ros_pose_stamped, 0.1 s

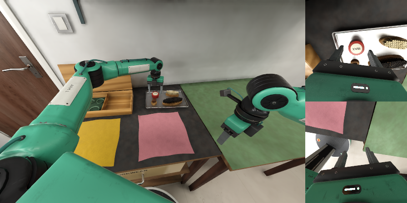R 419 -162 162, -1 0 -100, 75 -66 0, 60. L 739 235 55, 0 0 -100, 12 -99 0, 78. Camera 134 29 522, 70 26 -67, 35 -94 0
right_pose: {position: {x: 0.4192, y: -0.1621, z: 0.1625}, orientation: {x: -0.910, y: -0.414, z: 0.003, w: 0.001}}
right_gripper: {position: 0.0598}
left_pose: {position: {x: 0.7391, y: 0.2355, z: 0.0546}, orientation: {x: 0.998, y: 0.062, z: -0.001, w: 0.002}}
left_gripper: {position: 0.0783}

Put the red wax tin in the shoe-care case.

right_pose: {position: {x: 0.4197, y: -0.1619, z: 0.1624}, orientation: {x: -0.910, y: -0.414, z: 0.003, w: 0.001}}
left_pose: {position: {x: 0.7375, y: 0.2345, z: 0.0343}, orientation: {x: 0.998, y: 0.062, z: 0.000, w: 0.002}}
